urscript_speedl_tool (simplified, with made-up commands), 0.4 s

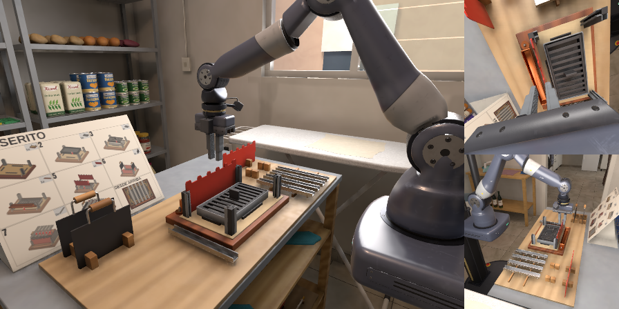R -53 260 781, -1 100 0, 81 1 -58, 18. Base. Camera 427, 0 31 95, 100 1 0

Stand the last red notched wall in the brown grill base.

speedl(in_tool([0.201, -0.074, -0.006, 0.00, 0.00, 0.00]), a=5)
rq_move(214)
set_base([0.000, 0.000, 0.000])
